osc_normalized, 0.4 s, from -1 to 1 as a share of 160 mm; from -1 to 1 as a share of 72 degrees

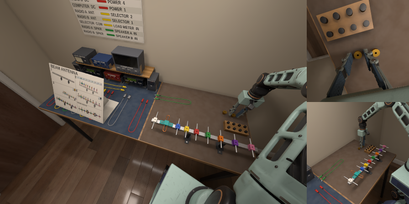R 621 -52 39, 0 0 -100, -26 96 0, 36. Head 33 52. Camera -17 176 676, 52 34 -78, 55 -84 0

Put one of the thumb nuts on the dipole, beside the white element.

[-0.004, -0.002, -0.017, 0.000, 0.000, 0.000, 0.48, 0.000, 0.000]
